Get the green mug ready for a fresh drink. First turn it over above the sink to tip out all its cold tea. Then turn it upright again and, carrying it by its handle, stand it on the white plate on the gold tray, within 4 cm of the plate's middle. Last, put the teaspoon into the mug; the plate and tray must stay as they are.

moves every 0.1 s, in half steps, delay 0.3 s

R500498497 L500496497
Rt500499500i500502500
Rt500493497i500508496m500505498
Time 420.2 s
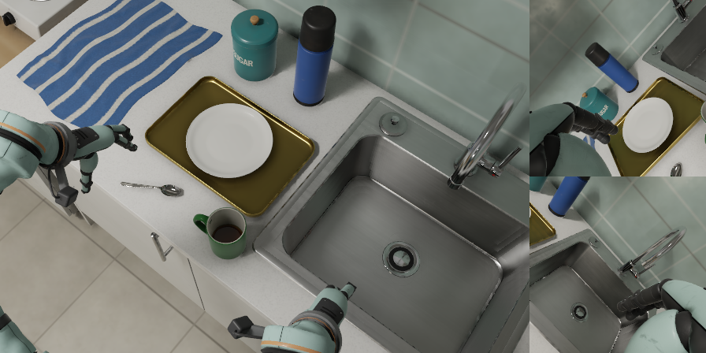C562 R524692294500600500563500578081t513490603i518589604m503590605e559658219 L444690355500600500437500422081t513510603i518411604m503410605e377694317

Rt499487493i500515491m500512493
Rt500483488i500518488m500516489
Rt499485488i500516487m500516488
Ri500509492m500511491
Rt501495495i500506493
Rt501498498i500503497
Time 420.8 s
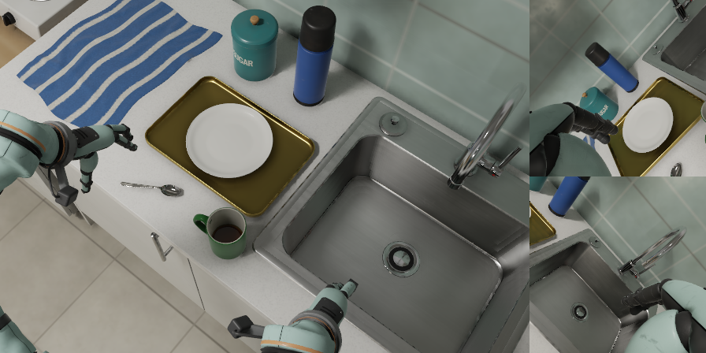C562 R524692294500600499563500578081t512478598i518599599m503599600e559658219 L444690355500600500437500422081t513510603i518411604m503410605e377694317

Rt501500500i500499500m500500501
R500504508504496507500t500504504i500494504m500496504
R498514527508492517500m500495504
R498522541510488524500t500504504i500496503m500495504 L501498496
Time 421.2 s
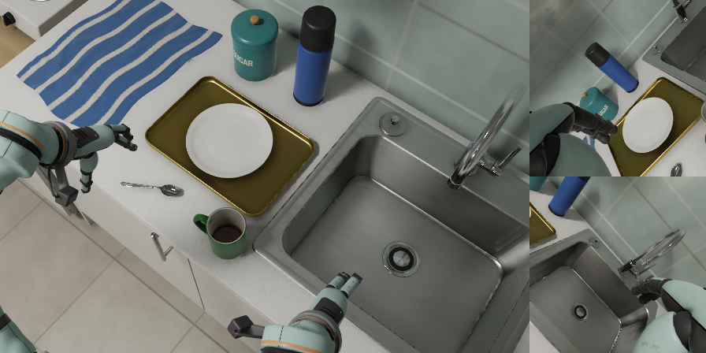C562 R524692294500600499563500578081t513469589i518610590m503610591e559658219 L444690355500600500437500422081t513510603i518411604m503410605e377694317

R498526549511486528500t500503503
R497528551511484528500
R495528549512484530500t500501500i500499501m500498500
R497526548512486530500t500511505i500491504m500494502
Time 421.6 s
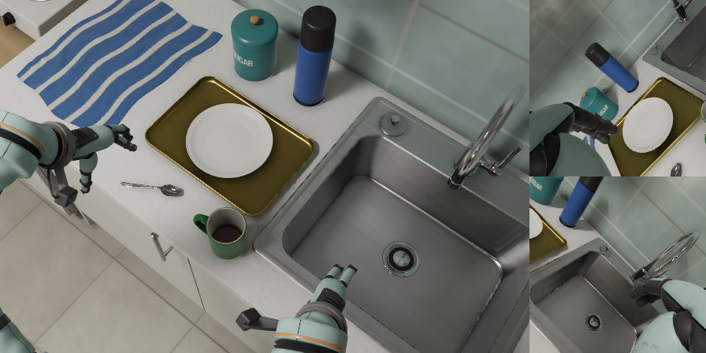C562 R523696300489599504558504582081t512473593i518604594m503606595e564663223 L444690355500600500437500422081t513510603i518411604m503410605e377694317

R497526548512486530500t500501500i500499500m500498500
R497528551512484530500t500509505i500495503m500496502
R497530551512484530500t500495498i500505498m500503499
R497530551512486530500t500501501i500500501m500500501
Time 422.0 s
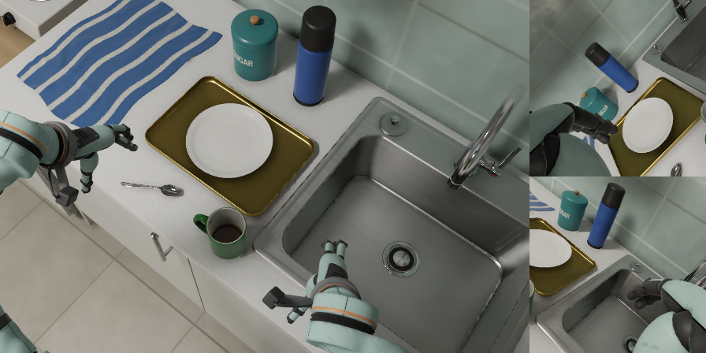C562 R522703313464593509545509589081t513478596i518600597m503602597e573678231 L444690355500600500437500422081t513510603i518411604m503410605e377694317

R495530552514486531500t500494497i500504498m500504499
R495528552514486531500
R497528551512486530500
R497530551512486530500
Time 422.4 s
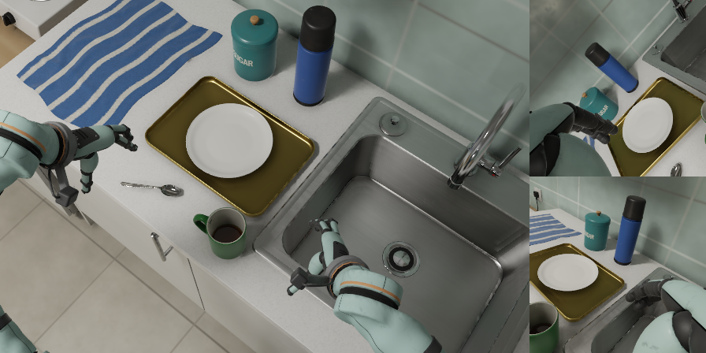C562 R520709324446583511534510594081t513479597i518601596m503602597e576689237 L444690355500600500437500422081t513510603i518411604m503410605e377694317

R495532552512486530500
R494532551512486530500
R492532552512486530500
R488544548512488527500
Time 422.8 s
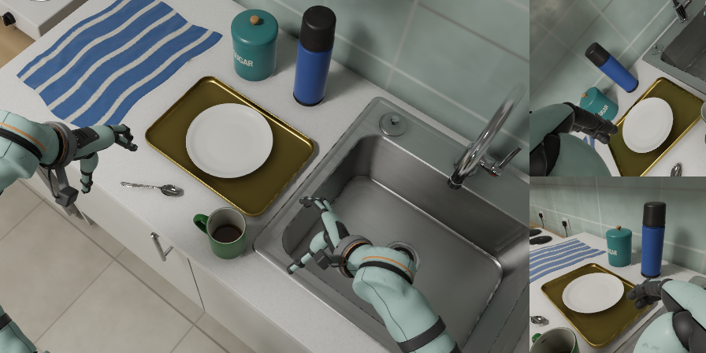C562 R519715336427568510521508597081t513475595i518603595m503604596e577706244 L444690355500600500437500422081t513510603i518411604m503410605e377694317

R481560541511490523500
R476566527508492517500
R474566511
R476558501
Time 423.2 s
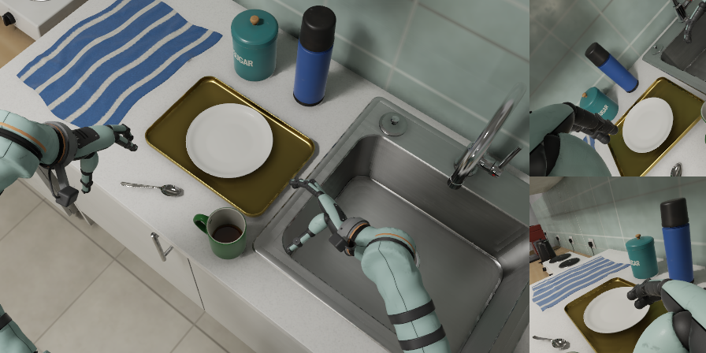C562 R516723348413550506508503600081t513475595i518603595m503604596e571723253 L444690355500600500437500422081t513510603i518411604m503410605e377694317

R477548497
R480544497
R484540498500500500500
R489526497
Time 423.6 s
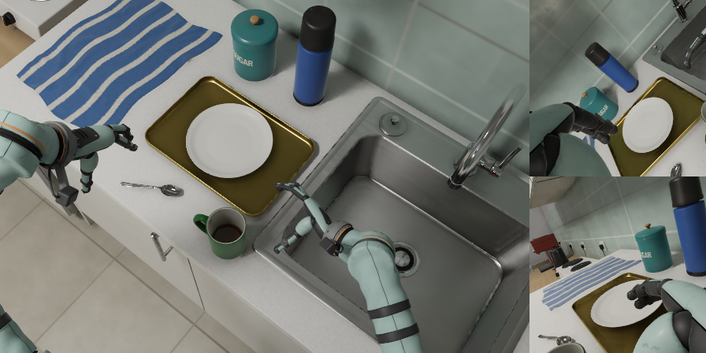C562 R511738353410543504505500600081t513475595i518603595m503604596e565736256 L444690355500600500437500422081t513510603i518411604m503410605e377694317

hold
hold
hold
hold
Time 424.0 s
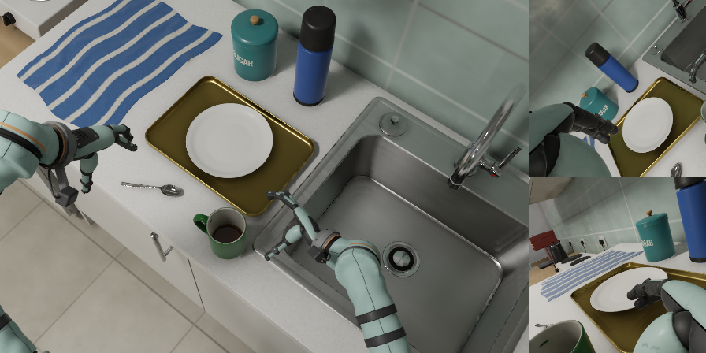C562 R507747353410543504505500600081t513475595i518603595m503604596e563742256 L444690355500600500437500422081t513510603i518411604m503410605e377694317

hold
R500494494
hold
hold
R482506496
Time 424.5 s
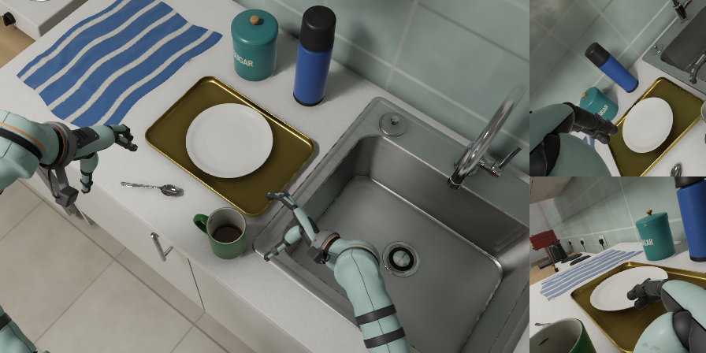C562 R507747353410543504505500600081t513475595i518603595m503604596e563741256 L444690355500600500437500422081t513510603i518411604m503410605e377694317

R463516497t500503502i500498502m500496502
R455520500t500505503i500495503m500494503
R452518499i500495504m500494504
R455516500i500495503e480504511
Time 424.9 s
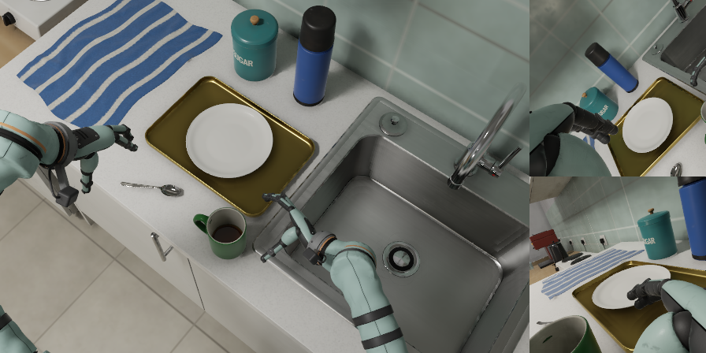C562 R504748352410543504505500600081t513475595i518603595m503604596e562742256 L444690355500600500437500422081t513510603i518411604m503410605e377694317

R462514498e482502510
R469512497t500501501e483504508
R477508497t500502501i500498501m500499500
R480506497t500509503i500492503m500495501
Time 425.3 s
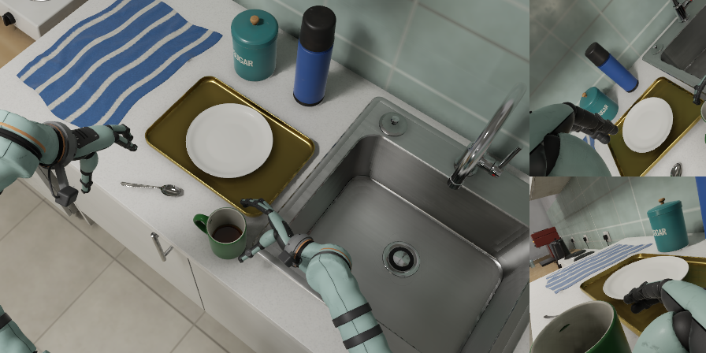C562 R494753353410543504505500600081t512480598i518598599m503598600e559744258 L444690355500600500437500422081t513510603i518411604m503410605e377694317

R483504497t500501500i501500500m500499500
R492500497t500505502i500497501m500498501
R497498497t500496499i500505499m500503500
Ri500503499m500502500
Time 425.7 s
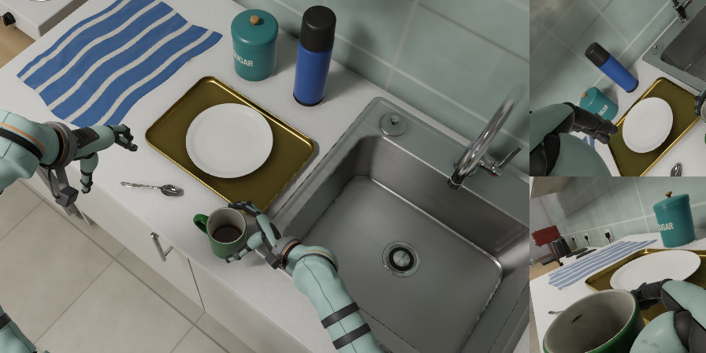C562 R489755353410543504505500600081t513485600i518593601m503596601e556744260 L444690355500600500437500422081t513510603i518411604m503410605e377694317

Rt500501501i500498502m500496503
Rt500504502i500493504
Rt500505503m500494503
Rt500505502i500493503m500494502
Rt500504502i500494502m500495501
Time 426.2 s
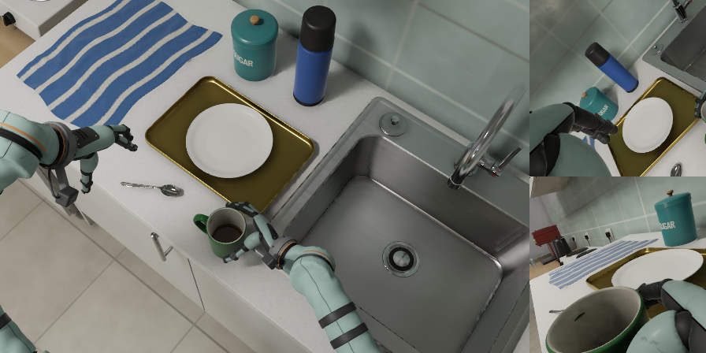C562 R488756353410543504505500600081t512483600i518596600m503597602e555745260 L444690355500600500437500422081t513510603i518411604m503410605e377694317

Rt500505502i500499500m500495501
Rm500495500
Rt500504501m500494500
Rt501499500i500503499m500495500
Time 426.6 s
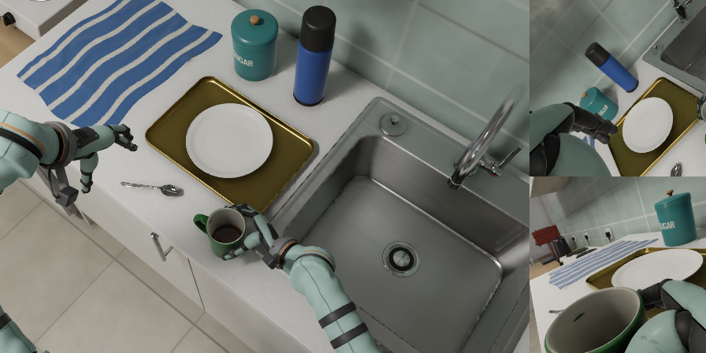C562 R488756353410543504505500600081t512489603i518588604m503589605e555745260 L444690355500600500437500422081t513510603i518411604m503410605e377694317

R500496497m500494500
Rt500501500m500499500
Rt500519503i500491502m500495500
Rt501536502i499480504m500490500
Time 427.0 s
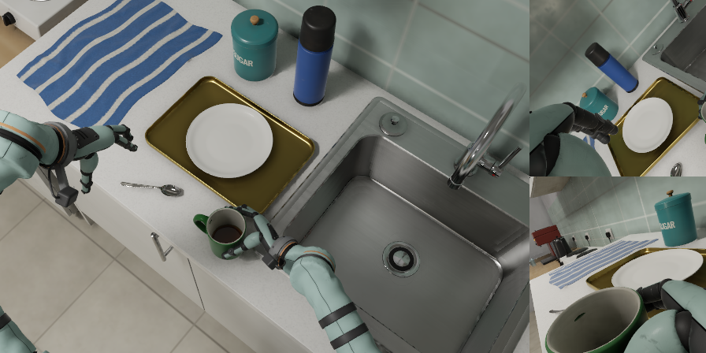C562 R488756353410543504505500600081t512491604i518590604m503583605e555745260 L444690355500600500437500422081t513510603i518411604m503410605e377694317

Rt502546498i499473503m500484499
Rm500481499
Rt502542494i500475503m500478498
hold
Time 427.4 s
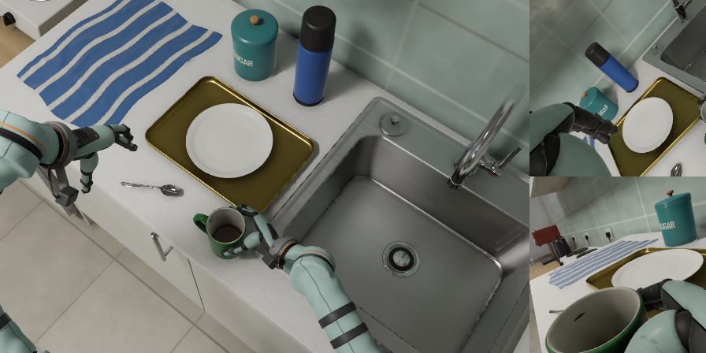C562 R488756353410543504505500600074t512498605i518585605m503583605e555745260 L444690355500600500437500422081t513510603i518411604m503410605e377694317

hold
hold
hold
R500494494
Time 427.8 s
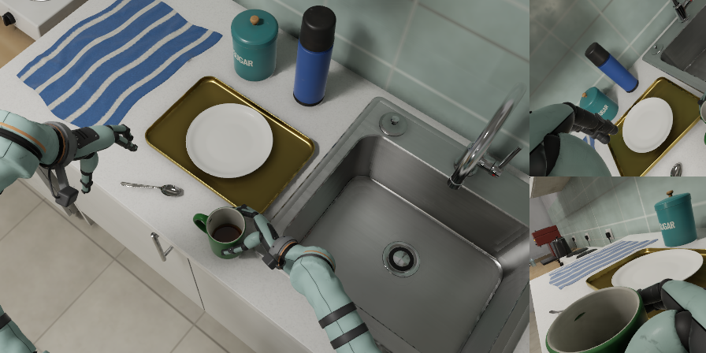C562 R488756353410543504505500600072t512498605i518584606m503582605e555745260 L444690355500600500437500422081t513510603i518411604m503410605e377694317

R500488494
R500478497
R500468497
R501462496t506543495m501480498
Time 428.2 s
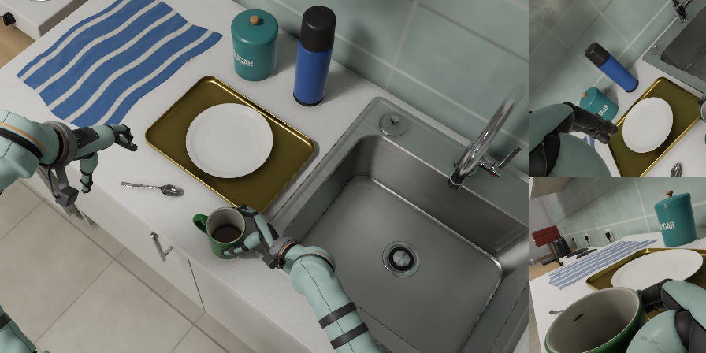C562 R488756353410542504505500600072t512498605i518584606m503581605e555745260 L444690355500600500437500422081t513510603i518411604m503410605e377694317

R500454494
R500460494
R501478496
hold
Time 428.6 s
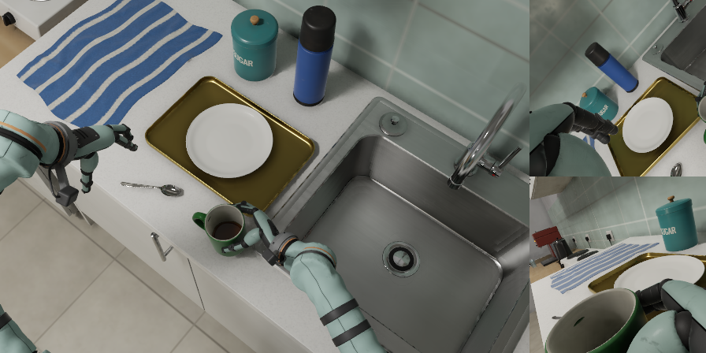C562 R488751353410543504505500600072t510498604i518583606m503581605e556741260 L444690355500600500437500422081t513510603i518411604m503410605e377694317

R500494497
hold
R511492494501504501500
R533486493500508500500
